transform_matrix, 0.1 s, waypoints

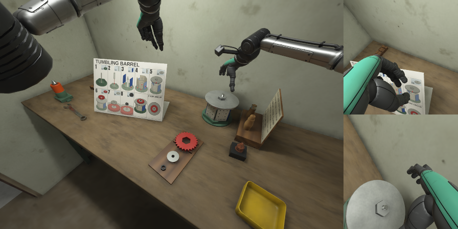R 680 -257 210, 0 -5 -100, 100 -1 0, 96, tips 15 -34 109, 21 128 108, 4 128 110, -15 121 110, -31 109 98. L 694 49 367, 14 -21 -97, -89 -46 -3, 18, tips 15 -30 125, 24 -63 125, 6 -63 126, -10 -41 66, -21 -39 59. Base. Head 0 36. Camera 125 0 496, 76 0 -65, 0 -100 0
right matrix: 0.014 1.000 -0.002 0.680 0.999 -0.014 -0.049 -0.257 -0.049 -0.001 -0.999 0.210; gripper: 0.096; thumb: 0.015 -0.034 0.109; index: 0.021 0.128 0.108; middle: 0.004 0.128 0.110; ring: -0.015 0.121 0.110; little: -0.031 0.109 0.098
left matrix: 0.437 -0.888 0.141 0.694 -0.863 -0.458 -0.211 0.049 0.252 -0.029 -0.967 0.367; gripper: 0.018; thumb: 0.015 -0.030 0.125; index: 0.024 -0.063 0.125; middle: 0.006 -0.063 0.126; ring: -0.010 -0.041 0.066; little: -0.021 -0.039 0.059
base: 0.000 0.000 0.000
head: -0.001 0.629

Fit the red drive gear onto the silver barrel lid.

right matrix: 0.005 1.000 0.000 0.680 0.998 -0.005 -0.058 -0.257 -0.058 0.000 -0.998 0.209; thumb: 0.015 -0.036 0.106; index: 0.021 0.130 0.107; middle: 0.004 0.131 0.108; ring: -0.012 0.130 0.105; little: -0.030 0.124 0.084
left matrix: 0.437 -0.888 0.141 0.695 -0.863 -0.458 -0.211 0.049 0.252 -0.029 -0.967 0.368; index: 0.024 -0.062 0.125
head: -0.003 0.622
